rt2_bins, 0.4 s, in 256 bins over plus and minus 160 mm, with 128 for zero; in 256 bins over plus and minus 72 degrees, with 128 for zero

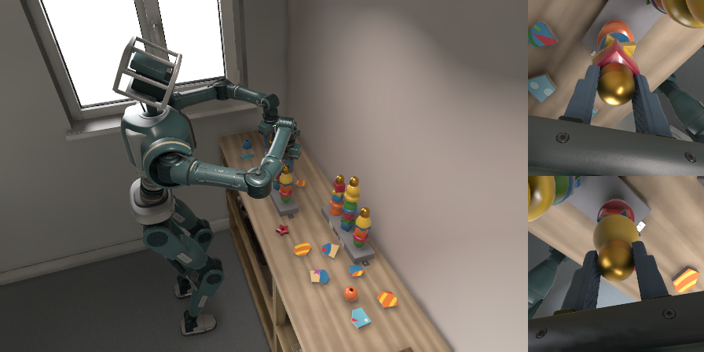R 499 -161 219, 0 0 -100, 80 -60 0, 32. L 499 36 218, 0 0 -100, -91 -42 0, 32. Base. Camera 59 -1300 1166, 22 75 -63, 95 -31 -3

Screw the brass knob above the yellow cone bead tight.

0 128 129 128 128 128 44 192 128 128 128 128 128 43 193 128 128 128
